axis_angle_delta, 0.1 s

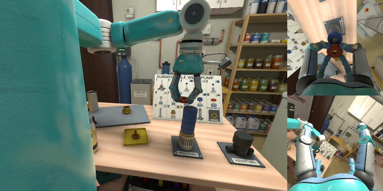R 370 14 599, 31 95 -7, 91 -32 -25, 126, tips 0 -73 123, 72 0 123, 0 72 123, -72 0 123. L 410 318 181, -1 1 -100, -13 -99 -1, 37, tips 0 24 123, 26 0 123, 0 -27 123, -25 0 123. Base. Head 60 19. Camera 124 81 309, 48 82 -33, 86 -51 0

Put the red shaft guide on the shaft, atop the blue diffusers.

right position: 0.0 0.0 0.0
left position: 0.2 -0.2 0.0; rotation: -0.80 -0.02 -0.60 0.1; gripper: 2.3; thumb: 0.0 -0.6 -0.2; index: -0.6 0.0 -0.2; middle: 0.0 0.8 -0.3; ring: 0.8 0.0 -0.3
